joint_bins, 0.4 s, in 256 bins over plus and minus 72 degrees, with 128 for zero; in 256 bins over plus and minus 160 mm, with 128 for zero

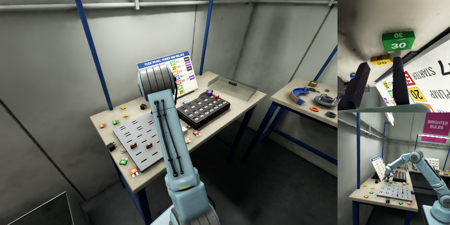R joints 15 40 -15 90 -22 30 37, 620 -317 17, 26 -42 -87, 84 54 -1, 38. Torso joints 424. Base. Head -38 38. Camera 8 131 561, 61 -49 -62, -62 -78 0

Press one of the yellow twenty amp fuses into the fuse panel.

128 129 128 128 128 127 128 135 128 128 128 128 128 128
